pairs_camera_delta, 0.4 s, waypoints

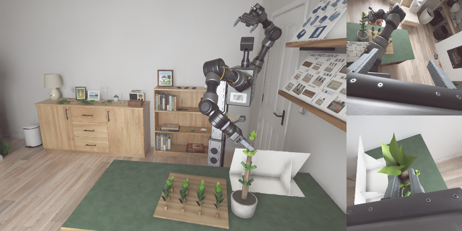R 377 153 1053, 76 65 2, -21 28 -94, 21. L 468 -589 1445, -61 72 -34, -79 -49 37, 110. Base. Camera 1627, 1 -96 -29

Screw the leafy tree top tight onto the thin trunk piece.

R: position x=+1 y=-3 z=+2 rotation rx=-0.6 ry=+42.6 rz=+12.4 grip=-21 | L: position x=+0 y=+0 z=+1 rotation rx=-0.1 ry=+0.0 rz=+0.0 | base forward=+0 left=+0 turn_left=+0.0
